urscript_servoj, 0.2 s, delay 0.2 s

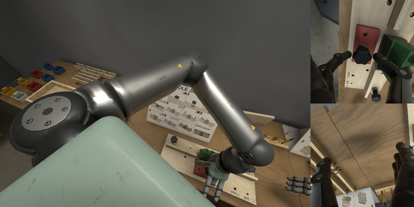R joints 101 59 -125 91 -65 5 31, 519 -432 121, 0 0 -100, 0 100 0, 126, tips 0 -75 145, 23 74 147, 0 74 147, -23 74 147. L joints 88 -5 -110 104 -71 -7 45, 342 -83 96, 0 0 -100, 90 44 0, 44, tips 0 32 145, 23 -103 129, 0 -30 147, -23 -102 129. Torso joints 851. Base. Head 42 53. Camera 112 47 730, 45 41 -80, 67 -75 0
servoj([1.7686, 1.0293, -2.1730, 1.5865, -1.1346, 0.0915, 0.5450]) # right
rq_move(0) # right
set_thumb([0.000, -0.075, 0.145]) # right
set_index([0.023, 0.074, 0.147]) # right
set_middle([0.000, 0.074, 0.147]) # right
set_ring([-0.023, 0.074, 0.147]) # right
servoj([1.5318, -0.0937, -1.9256, 1.8158, -1.2381, -0.1254, 0.7835]) # left
rq_move(167) # left
set_thumb([0.000, 0.032, 0.145]) # left
set_index([0.023, -0.103, 0.129]) # left
set_middle([0.000, -0.030, 0.147]) # left
set_ring([-0.023, -0.102, 0.129]) # left
set_torso([0.851])
set_base([0.000, 0.000, 0.0000])
set_head([0.7281, 0.9182])

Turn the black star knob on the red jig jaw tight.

servoj([1.7680, 1.0283, -2.1730, 1.5855, -1.1340, 0.0917, 0.5454]) # right
servoj([1.5217, -0.0913, -1.9160, 1.8118, -1.2498, -0.1296, 1.5760]) # left
set_index([0.023, -0.102, 0.130]) # left
set_middle([0.000, -0.029, 0.147]) # left
set_ring([-0.023, -0.102, 0.130]) # left
set_base([0.000, 0.000, 0.0004])
set_head([0.7265, 0.9183])
